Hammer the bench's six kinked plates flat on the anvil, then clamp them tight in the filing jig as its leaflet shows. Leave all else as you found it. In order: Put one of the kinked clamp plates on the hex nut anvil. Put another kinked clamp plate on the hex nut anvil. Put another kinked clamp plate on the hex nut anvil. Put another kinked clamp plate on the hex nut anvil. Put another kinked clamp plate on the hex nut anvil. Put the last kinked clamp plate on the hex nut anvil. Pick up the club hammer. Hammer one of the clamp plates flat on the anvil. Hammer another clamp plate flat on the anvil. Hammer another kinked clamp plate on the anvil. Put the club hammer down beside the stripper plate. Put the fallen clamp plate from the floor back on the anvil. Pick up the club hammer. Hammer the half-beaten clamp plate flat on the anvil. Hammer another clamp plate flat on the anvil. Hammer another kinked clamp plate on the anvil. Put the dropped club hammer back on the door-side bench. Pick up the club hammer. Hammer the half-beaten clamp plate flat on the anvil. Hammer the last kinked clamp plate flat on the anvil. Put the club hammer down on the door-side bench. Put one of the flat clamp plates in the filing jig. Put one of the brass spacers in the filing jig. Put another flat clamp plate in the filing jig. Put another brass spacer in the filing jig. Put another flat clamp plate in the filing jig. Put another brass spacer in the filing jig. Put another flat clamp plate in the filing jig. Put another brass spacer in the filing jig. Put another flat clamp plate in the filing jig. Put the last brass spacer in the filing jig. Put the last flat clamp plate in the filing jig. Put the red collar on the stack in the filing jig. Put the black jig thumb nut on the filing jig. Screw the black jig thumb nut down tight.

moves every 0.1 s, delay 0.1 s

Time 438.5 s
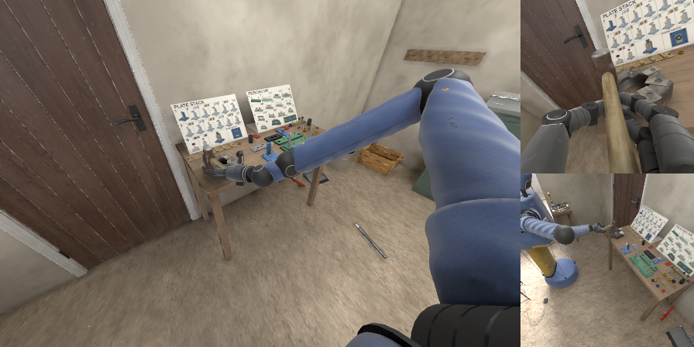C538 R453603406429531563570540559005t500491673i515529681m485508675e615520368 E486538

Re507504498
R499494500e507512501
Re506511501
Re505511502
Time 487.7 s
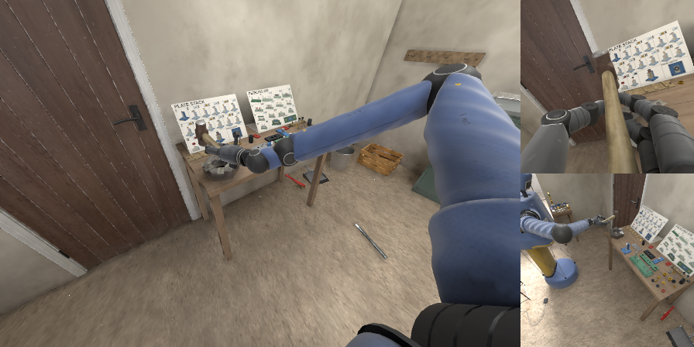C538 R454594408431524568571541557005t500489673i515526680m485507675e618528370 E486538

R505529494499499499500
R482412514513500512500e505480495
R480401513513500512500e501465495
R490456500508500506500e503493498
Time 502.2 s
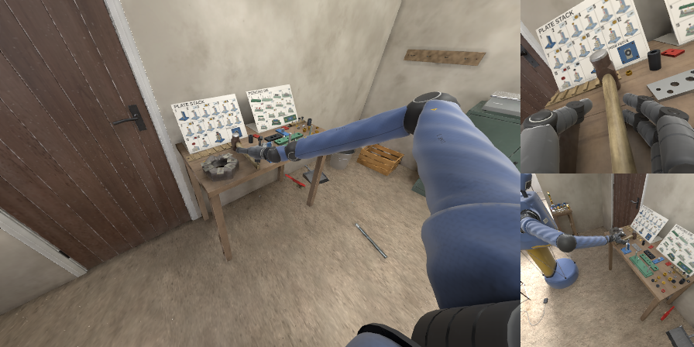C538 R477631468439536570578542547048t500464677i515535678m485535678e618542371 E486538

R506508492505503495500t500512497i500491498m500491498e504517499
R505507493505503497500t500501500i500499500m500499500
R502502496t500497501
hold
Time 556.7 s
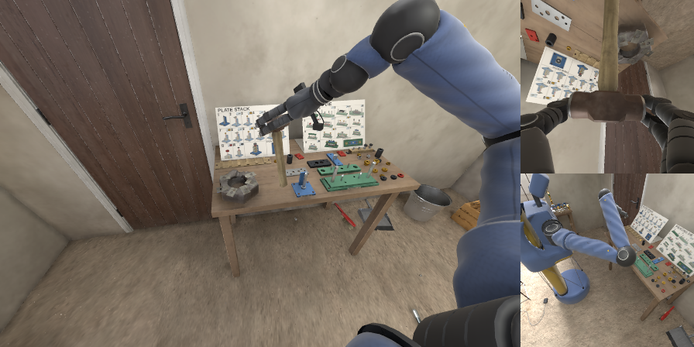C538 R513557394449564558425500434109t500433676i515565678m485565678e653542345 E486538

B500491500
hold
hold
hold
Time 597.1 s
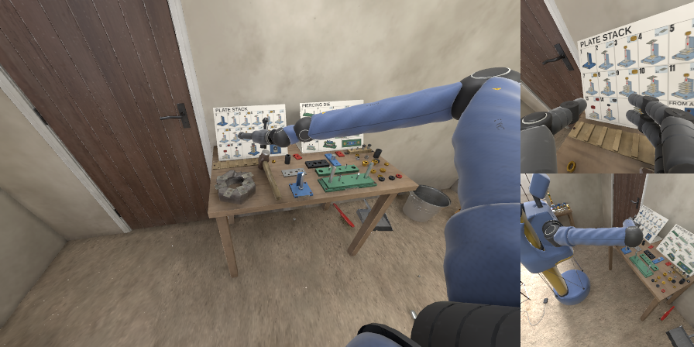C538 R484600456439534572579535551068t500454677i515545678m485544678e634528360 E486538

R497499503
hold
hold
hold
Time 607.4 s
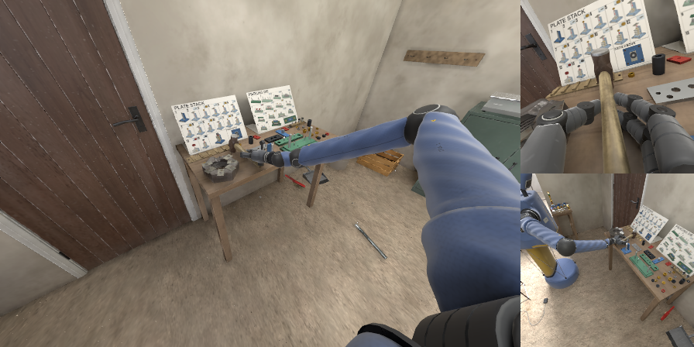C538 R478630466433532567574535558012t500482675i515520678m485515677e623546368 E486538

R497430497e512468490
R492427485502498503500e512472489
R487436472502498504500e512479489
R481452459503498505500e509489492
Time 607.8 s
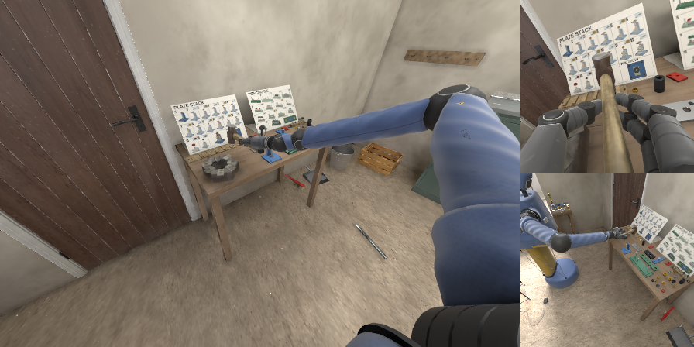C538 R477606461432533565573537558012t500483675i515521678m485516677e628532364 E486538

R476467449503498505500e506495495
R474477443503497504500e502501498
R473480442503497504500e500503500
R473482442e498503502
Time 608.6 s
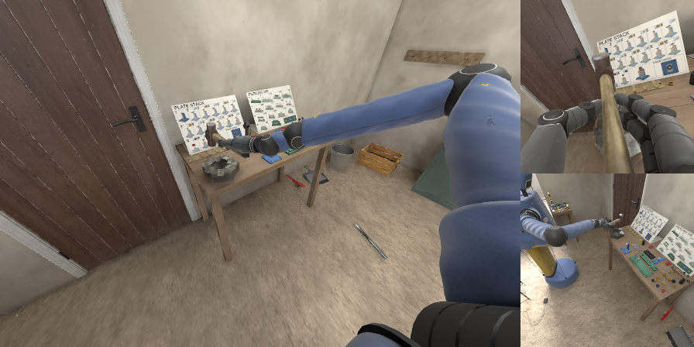C538 R459593420428532562570539560012t500483675i515520678m485516677e625523364 E486538

R485489470503499504500e494508505
R491491483e499509503
R496493493e503512501
R499495498e506515500
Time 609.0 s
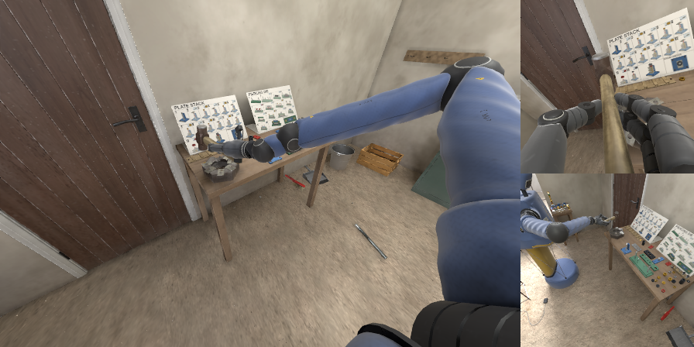C538 R455591410428532561569540560012t500483675i515521678m485516677e622521365 E486538

R498494498504499504500e507514500
R498495498505499505500e506514500
Re504515501
R499495498504500504500e505515501
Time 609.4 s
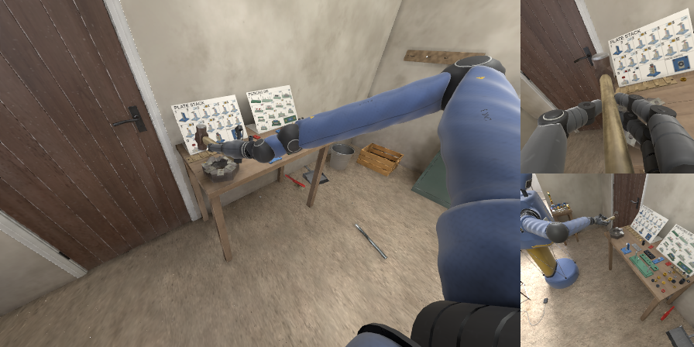C538 R455591410427530561568540561012t500483675i515521678m485516677e622521365 E486538

R499495498504500504500e506515501
Re505516501
R498495498504500504500e505515501
Re506514501
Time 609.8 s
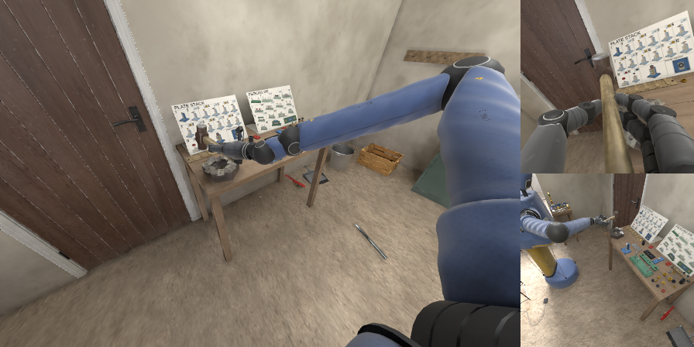C538 R455591410427529562568541561012t500483675i515521678m485516677e622521365 E486538

Re505515501
Re506514501
Re506515501
R498495498504500503500e505513501
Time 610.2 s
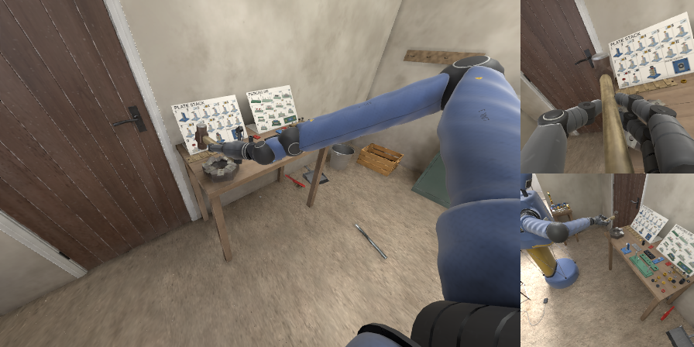C538 R455591410427529562568541561012t500483675i515521678m485516677e622521365 E486538

R495495496508502499500e497508505
R495506491510504495500e486506510
R507563480502503489500e485524515
R518605474493501487500e491543515
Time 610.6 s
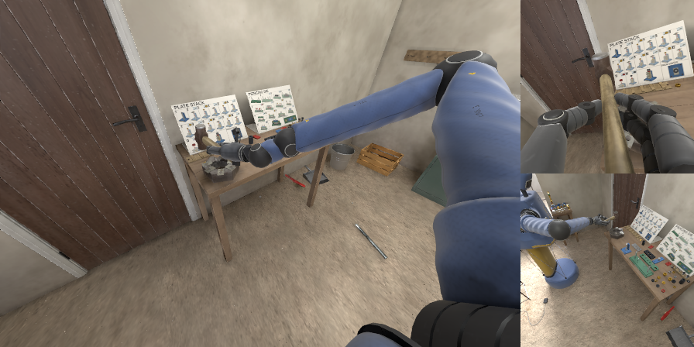C538 R456600408432533566574530560012t500483675i515520678m485515677e616521369 E486538

R506530491499500498500e503523504
R483415515512500512500e512487491
R480405516512500512500e509477491
R490461501506499506500e507501497
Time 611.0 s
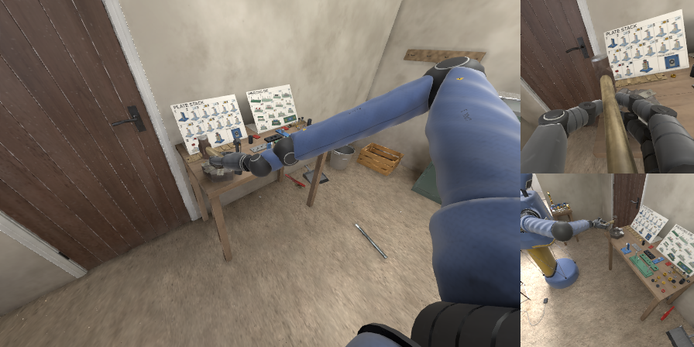C538 R454591409431528567573530562012t500484674i515521678m485516678e616518368 E486538

R511560485495499495500e504533507
R522604479490500490500e500547511
R506528493499500499500e504522503
R482414514512500512500e511486491
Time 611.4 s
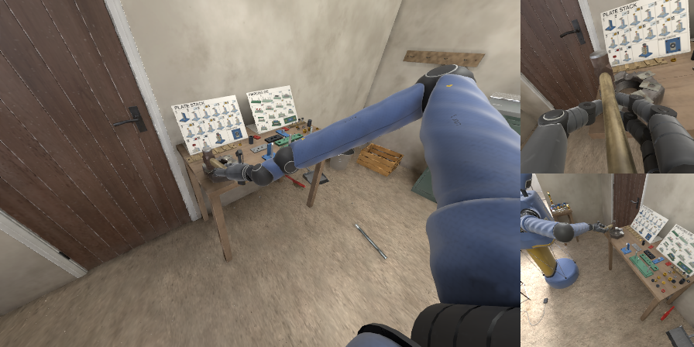C538 R458613404434538564575530559011t500485674i515522678m485514677e616527369 E486538

R479404515512500511500e509477491
R490461501507500506500e507501498
R511559485495500495500e504532507
R522604479490500490500e499545512
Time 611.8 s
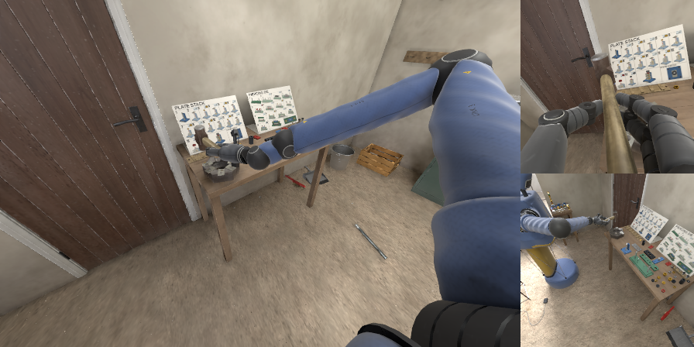C538 R457608406434537565575529559012t500485674i515522678m485516678e616521369 E486538

R506527493499499499500e505521502
R482414514512500512500e512487491
R479405515512500511500e509479491
R490457502507500506500e507499497
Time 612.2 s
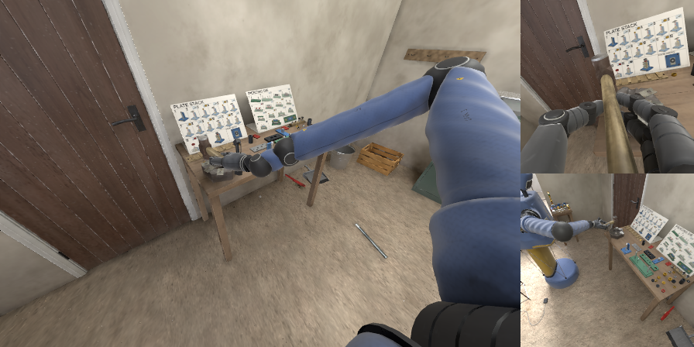C538 R454591409431528567573530562011t500485674i515523678m485516678e616518368 E486538

R511559485495499495500e504532506
R522605479490500490500e498545512
R506529493499500499500e504522504
R481413514512500512500e512487492
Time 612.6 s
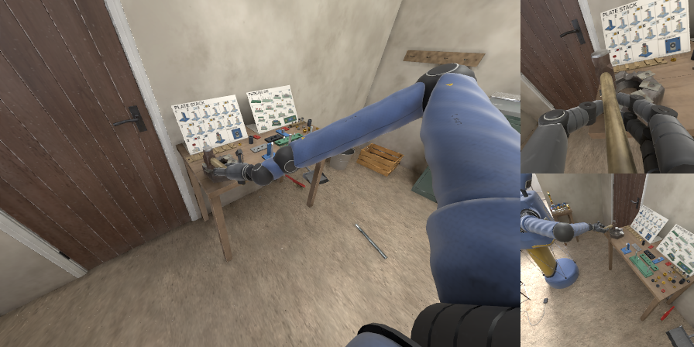C538 R458614404434538564575530559010t500486674i515523678m485514677e615527370 E486538

R479404515512500511500e510478491
R488446504e508495495
R498491498e508513500
R499494501e508514501
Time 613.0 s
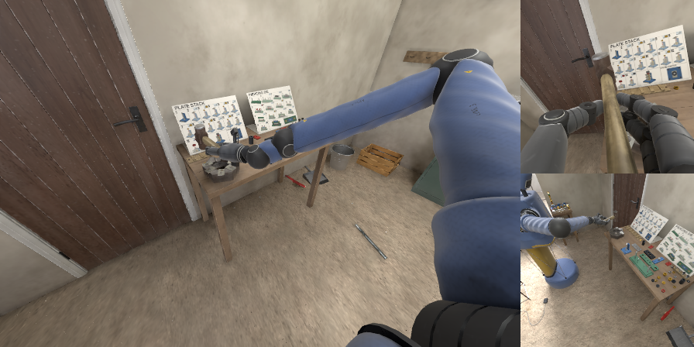C538 R454591409432529567573530561011t500486674i515523679m485515678e617518367 E486538

Re506512501
Re506514501
Re506513501
Re507514502
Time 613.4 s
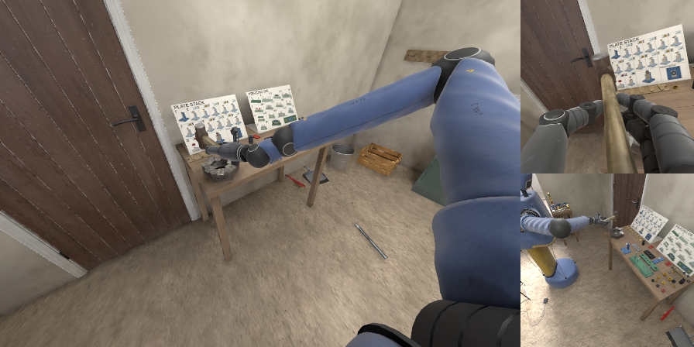C538 R454590409432529567573530561011t500486674i515523679m485515678e616517367 E486538

Re507516502
R498496498503500504500e507517502
R495498498502500507500e506524504
R495509495500501509500e506534507
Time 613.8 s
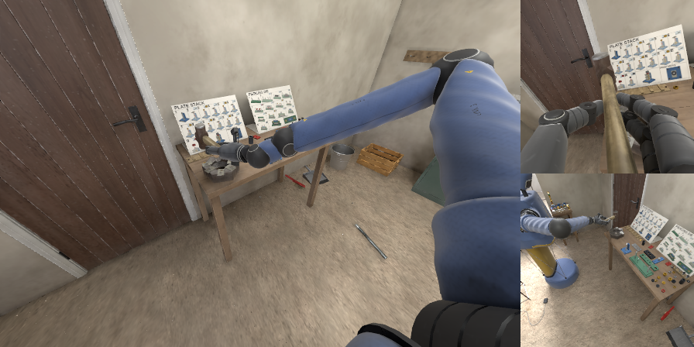C538 R453591409431528567572532561011t500486674i515523679m485515678e616519368 E486538

R508566484494501501500e503547511
R519605475490500492500e501551511
R505530490499499499500e506525503
R481415515512500512500e511490493
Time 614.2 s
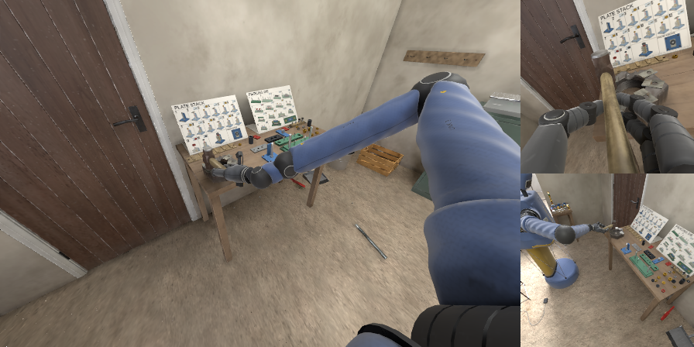C538 R457614404433535565574536557010t500486673i515524679m485514677e616531370 E486538

R479406516512500512500e508479493
R490461501507499506500e507501498
R512560485495499495500e505530506
R522605479490500490500
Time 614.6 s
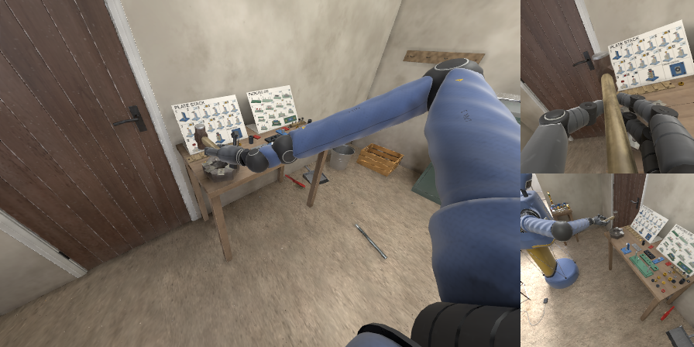C538 R454601407431530566572537559010t500486673i515524679m485514677e616526370 E486538

R506529493499500498500e504522503
R481414515512500512500e508485493
R478402515512500512500e507475492
R490458500507500506500e507500498
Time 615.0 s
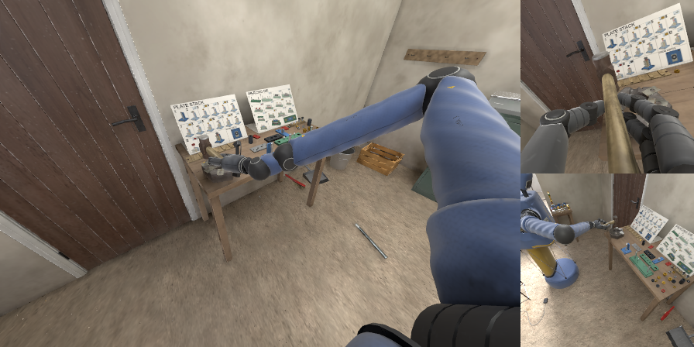C538 R452592409430525567571538559009t500487673i515524679m485513677e616523369 E486538

R512558485496500494500e504531506
R522603480491500490500
R504527494499499499500
R481412515512499512500
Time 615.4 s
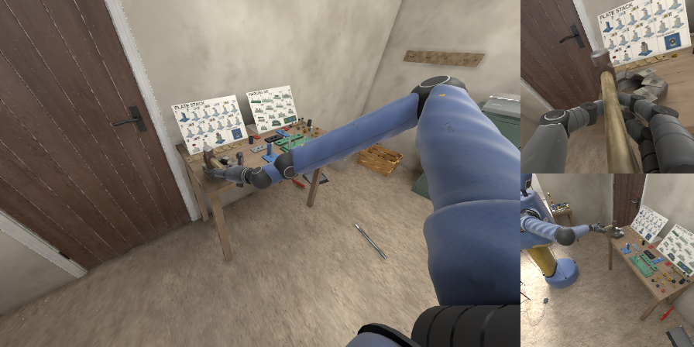C538 R457615404433536565574536557007t500487673i515525679m485509675e617534370 E486538

R478402515512500512500
R490456501508500506500e501486498
R511558485496499495500e498514505
R521601480490500490500e498536508
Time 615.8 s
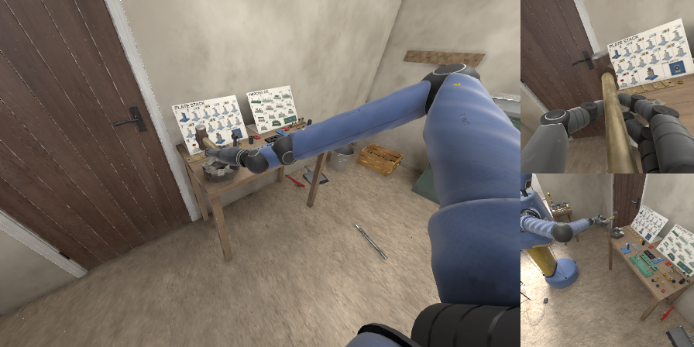C538 R454601407431530566572537559007t500488673i515525679m485509675e616526370 E486538

R506529493499500499500m500490495e505523503
R482413515513500512500t500516492i500472490m500488494e510487494
R478401516513500512500e507476493
R487446503e507496497
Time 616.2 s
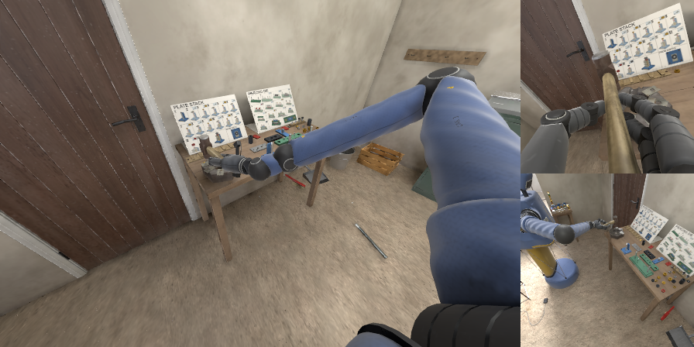C538 R452592409430525567571538559006t500488673i515526679m485509675e616523369 E486538

Rt500516492m500490495e507513500
Re506512501
Re505513502
Re506513501
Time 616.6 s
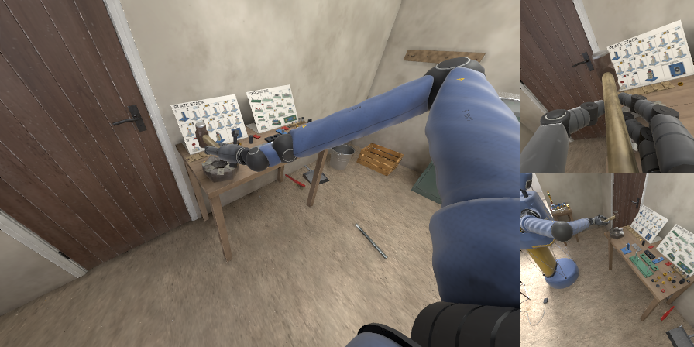C538 R452592409430525567571538559006t500489673i515526679m485509675e616522368 E486538

Re506514501
Re506514500
Re506514501
hold
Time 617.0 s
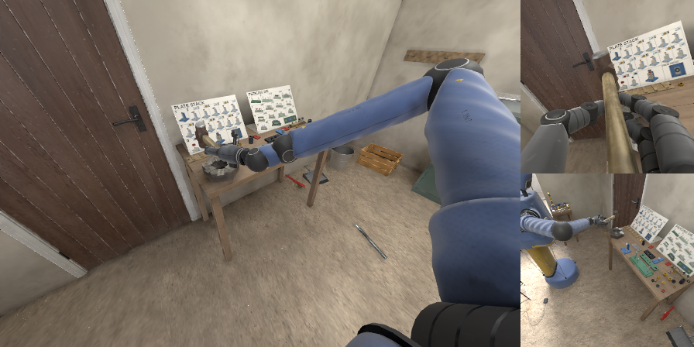C538 R452591409430525567571538560006t500489673i515526679m485509675e616522369 E486538

hold
R497494498500498504500
R498506496496496503500
R511563485490497496500e502516504
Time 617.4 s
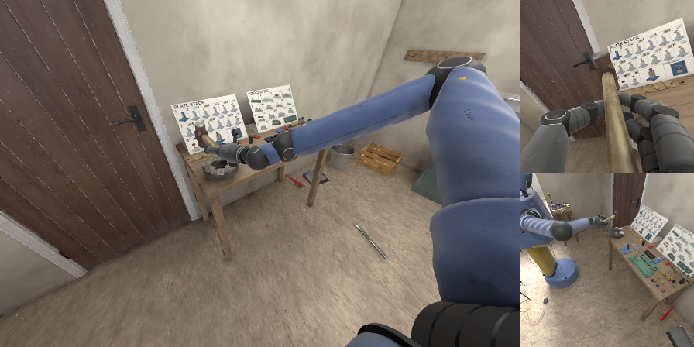C538 R452592409429527564569541559006t500489673i515526679m485509675e617522368 E486538

R522604476488499490500e495530509
R506530491499500498500e502516503
R482415516513500512500e511488492
R480405517512500512500e509477492
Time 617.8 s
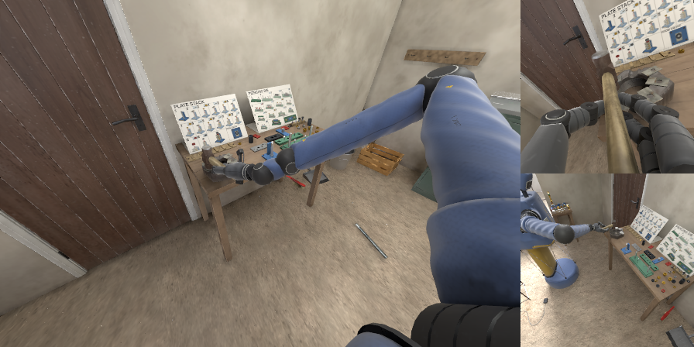C538 R454602406429532562570543558006t500490673i515528680m485509676e616521368 E486538

R491461502507500506500e507500498
R512560485496500494500e504532507
R523605479490500489500e500544511
R507527493499500499500e505520503
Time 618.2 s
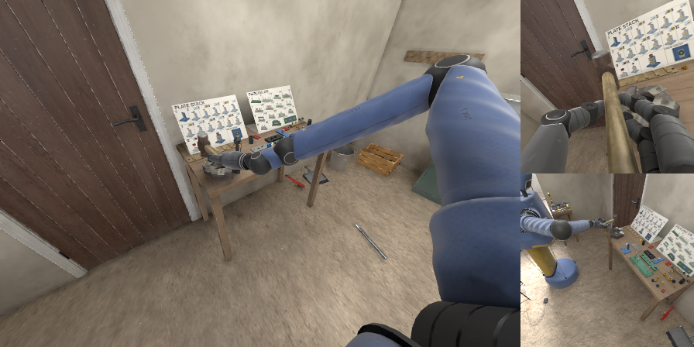C538 R457618403431541560572541555005t500489673i515526679m485507675e615526370 E486538

R481413515512500512500e511486492
R478404515512500511500e508478491
R490459501507500506500e507500497
R513559485496500495500e504531507
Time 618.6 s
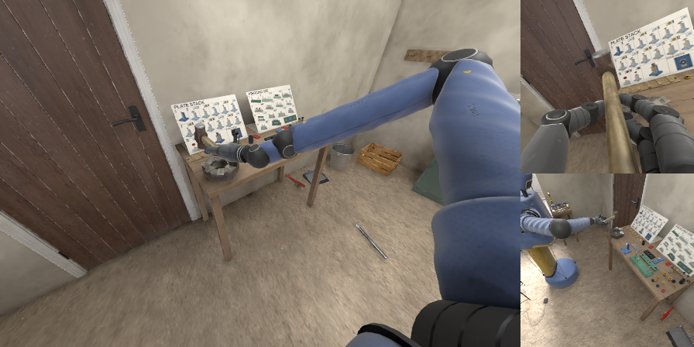C538 R452595408428530563569543559005t500489673i515527680m485507675e616518368 E486538

R524603480491500490500e500544511
R506528494499500499500e505521504
R480414515512500512500e510487492
R478401516512500511500e508476491
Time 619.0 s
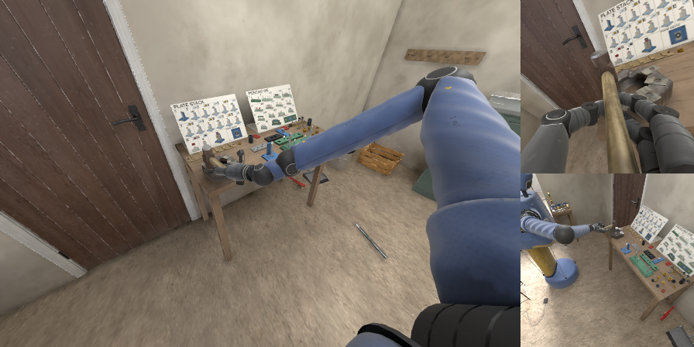C538 R454603406429533562570543557005t500490672i515529680m485508675e615522368 E486538

R487445503509499507500e508495496
Rm500493496e507512501
Re506513501
Re506512501
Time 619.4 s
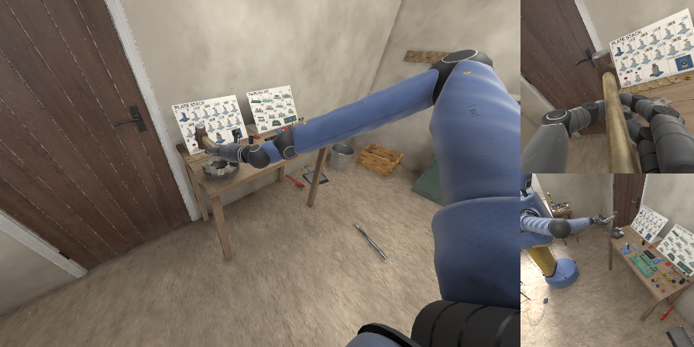C538 R452592409427528563568543559004t500490673i515528680m485506674e617518367 E486538

Re505512501
R497492497e505513501
Re506514502
R499495501e507514502
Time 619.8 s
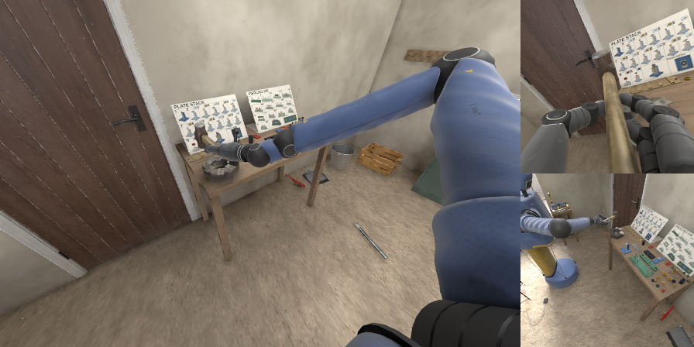C538 R451591409427527563568543560004t500490673i515528680m485506674e617518367 E486538

R504497513503501503500e510514500
R510500528503502502500e513516498
R516500543503503501500e517514496
R520500550503504500500e515512496
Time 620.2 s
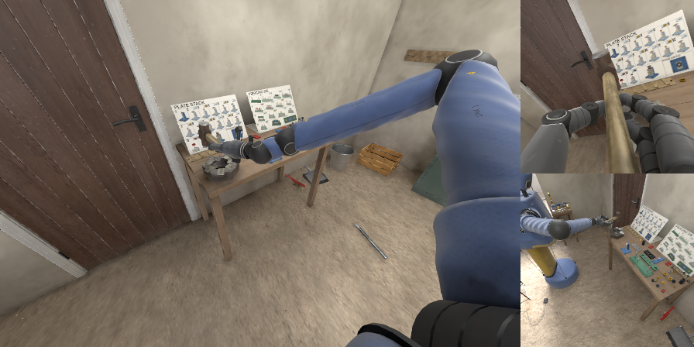C538 R455592420429529564570543558004t500490673i515528680m485506674e619519366 E486538

R521501554503505500500e510512498
R521501554503505500500e508510499
R520502554502505500500e504510501
R521502553502505500500e502511502
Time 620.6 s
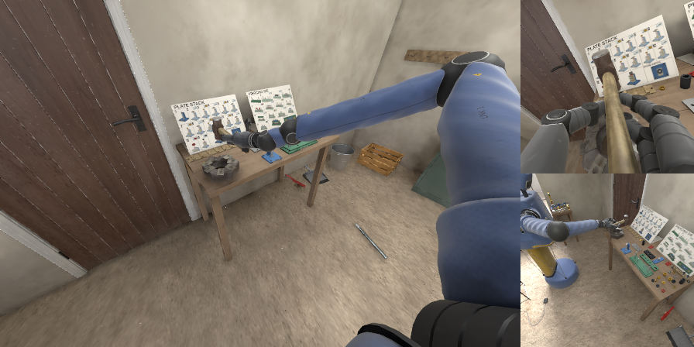C538 R465595443434532568575541552004t500490673i515528680m485506674e621519365 E486538

R521503553503505500500e498512504
R520508551503505500500e496515506
R516523540e495524509
R511538529504502501500e493534512
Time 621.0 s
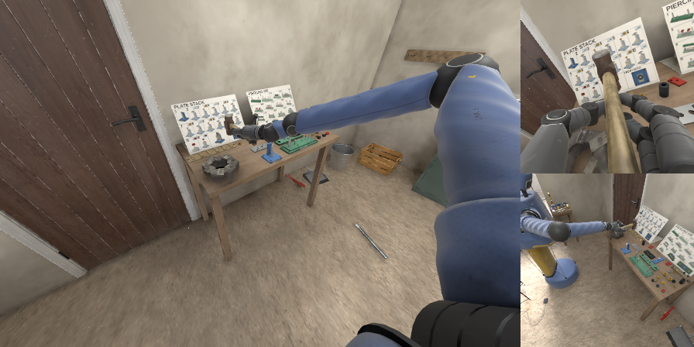C538 R473602464439535571579540547004t500490673i515528680m485506674e619522367 E486538

R506548514e493538512
R501546503e493538511
R499540497e502547507
R498531496e503546505
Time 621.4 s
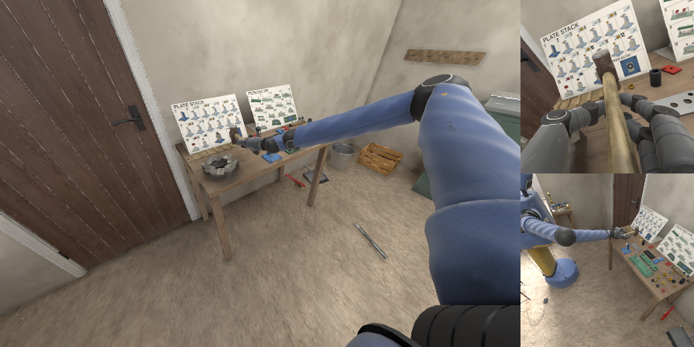C538 R475622469440536572579539547004t500490673i515528680m485506674e617535370 E486538

R499523497e503535503
R499513498e498523503
R499504498e499515502
Re500511501
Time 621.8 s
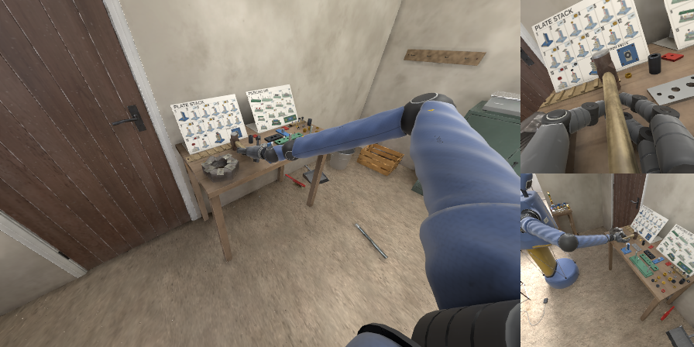C538 R475630468440535572579539547004t500490673i515528680m485506674e617543371 E486538

Re502510500
Re502509500
Re499507501
Re499507501
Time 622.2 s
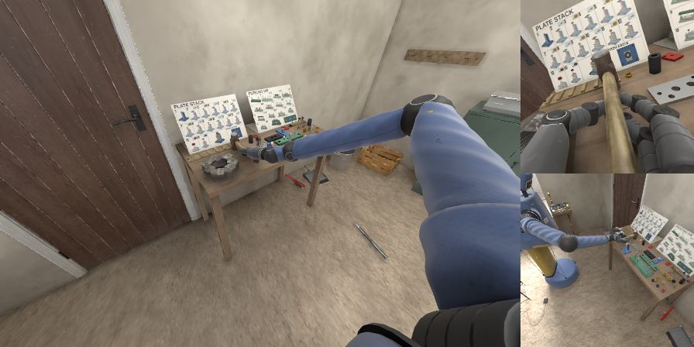C538 R475630468440535572579539547004t500490673i515528680m485506674e616543372 E486538

R498499499500500499500t500512494i500477493m500495498e502508500
Rt500504498i500492498m500498499e502508500
Rt500499500i500501500m500501500
Rt500498500i500502500m500502500
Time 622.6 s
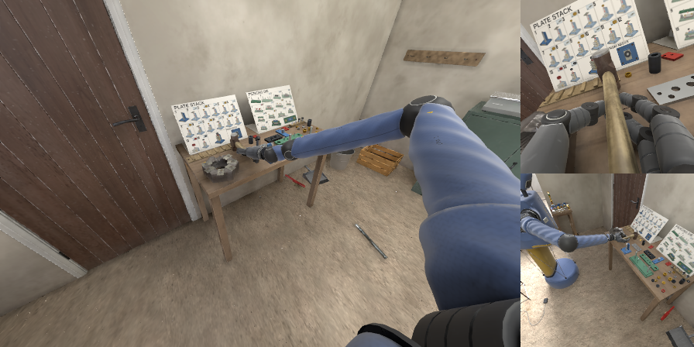C538 R475631469441537572580538546006t500489673i515529680m485507675e617544372 E486538

Rt500497500i500502500m500504500
Rt500496500i500503499m500505500
Rt500484502i500508498m500521502
Rt500479503i500512497m500526502
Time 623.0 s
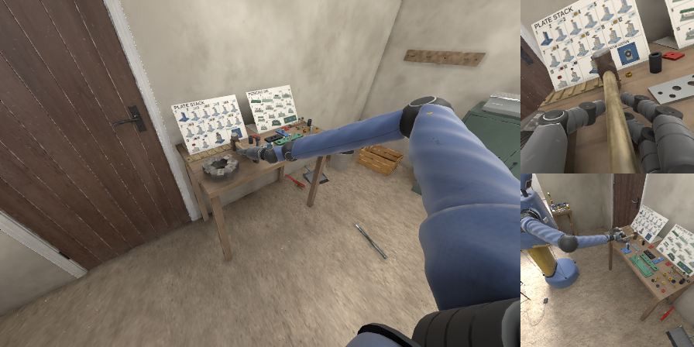C538 R475631469440536572580539547018t500483673i515534679m485514675e617545372 E486538

Rt500482503i500507499m500531502
Rt500489502i500499500m500519501
Ri500495500m500505501
Rm500496501
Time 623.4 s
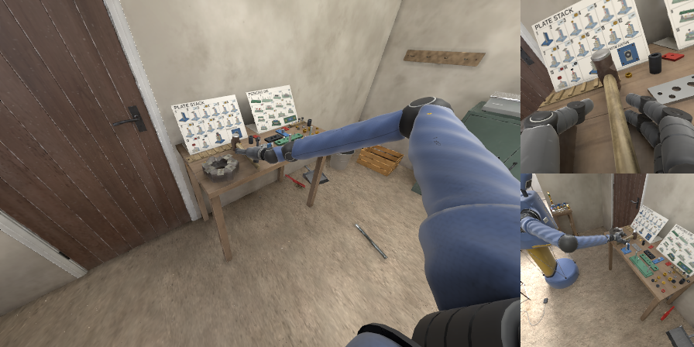C538 R475631469440535572579538547052t500464676i515537678m485540678e617545372 E486538

hold
Rt500499500
Ri500499500m500498500
hold
Rm500498500
hold
Rm500498500
Rm500498500
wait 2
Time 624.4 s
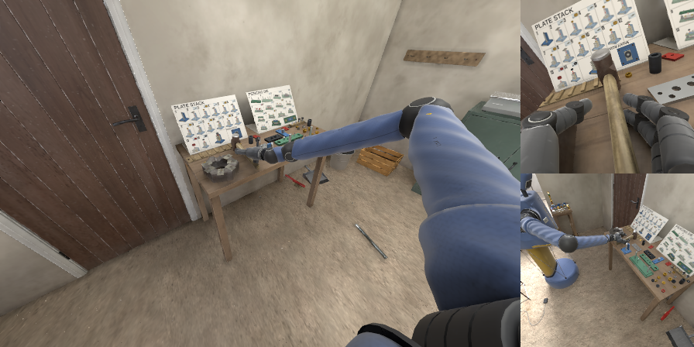C538 R475631469440535572580538547050t500463676i515536678m485536678e617545372 E486538

R506502495502499500500t500502500i500498500m500497500
R512505491505499500500t500510498i500492499m500492498
R514507490505499501500t500519495i500485497m500485496
R510505493504499501500t500522493i500482495m500482495
